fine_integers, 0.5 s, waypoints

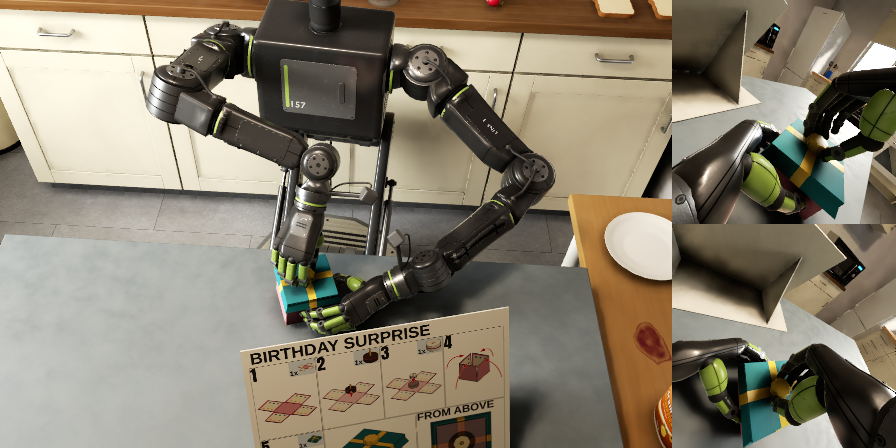R 506 54 943, 0 0 -100, 97 -24 0, 21, tips 16 28 124, 21 66 125, 4 63 124, -12 60 122, -28 62 109. L 515 80 885, -26 -86 -43, -96 29 0, 82, tips 15 2 124, 21 -95 126, 4 -95 125, -13 -96 122, -27 -95 107. Base. Camera 1290 237 2030, -64 -10 -76, -17 99 1
50634,5434,94330,-24680,-19418,-81,2133,1584,2820,12365,2144,6563,12522,376,6343,12417,-1243,6049,12186,-2796,6200,10903,51472,7990,88461,12621,-17006,7979,8186,1463,157,12414,2118,-9524,12583,377,-9535,12516,-1264,-9608,12163,-2716,-9508,10694,0,0,0

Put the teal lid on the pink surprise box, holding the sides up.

50517,5080,94618,-24677,-19423,-98,636,1704,4507,11829,2047,5266,12123,412,5719,12174,-1244,6043,12188,-2790,6196,10905,51469,7939,88486,12627,-17016,7977,8182,1472,125,12419,2123,-9479,12593,381,-9498,12514,-1262,-9609,12181,-2744,-9694,10661,1,-4,-2
